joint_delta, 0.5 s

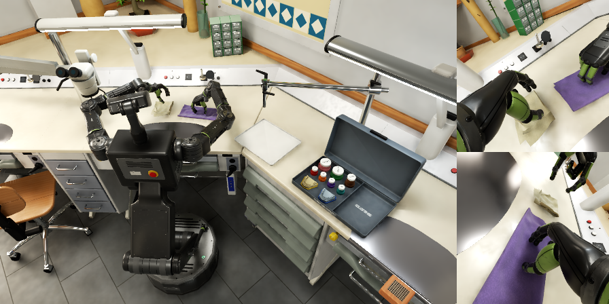R joints 77 27 -66 53 102 -77 -60, 608 -142 17, 0 3 -100, 17 99 3, 48, tips 14 12 125, 24 75 125, 6 75 125, -10 40 66, -21 39 60. L joints 94 35 -88 86 73 -51 48, 621 71 115, 7 -29 -96, -96 24 -14, 52, tips 15 -14 125, 24 -80 126, 6 -81 125, -10 -40 66, -22 -39 59. Torso joints 355. Base. Camera -938 -536 1235, 69 10 -71, 8 -99 -6

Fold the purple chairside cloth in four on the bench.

R510493496500492493506509t501498499i500508500m500508500r500500500l500500500 Lt500500500i500500500m500500500r500500500l500500500 B500500500
